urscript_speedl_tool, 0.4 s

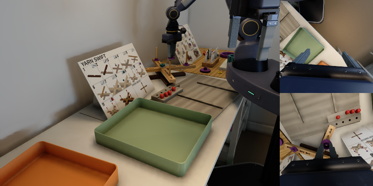R 169 341 1232, 0 100 0, -79 0 -62, 17. L 250 136 525, 0 100 0, 16 0 -99, 110. Base. Camera 540, -1 42 91, 100 3 0

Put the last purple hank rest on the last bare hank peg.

speedl(in_tool([-0.001, 0.022, 0.020, -0.01, 0.01, 0.00]), a=5) # right
rq_move(254) # right
speedl(in_tool([0.000, 0.000, 0.000, 0.00, 0.00, 0.00]), a=5) # left
rq_move(0) # left
set_base([0.000, 0.000, 0.000])
